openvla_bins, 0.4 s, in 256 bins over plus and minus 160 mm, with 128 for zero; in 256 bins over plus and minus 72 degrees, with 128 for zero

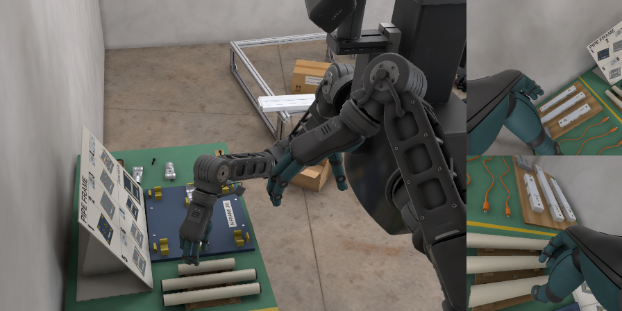R -89 253 1391, -2 81 59, -42 52 -74, 40, tips 15 19 124, 23 74 125, 6 74 125, -10 40 66. L 124 52 889, -3 82 58, 99 -7 15, 96, tips 15 12 123, 21 -106 124, 4 -106 125, -13 -107 122. Base. Camera 1848, 2 -82 -58

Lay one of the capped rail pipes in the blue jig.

129 156 93 129 88 101 97 128 129 128 128 128 128 128 128 128 128 128 128 128 128 128 128 128 128 255 128 128 128 128 128 128 128 128 128 128 128 128 128 128 128
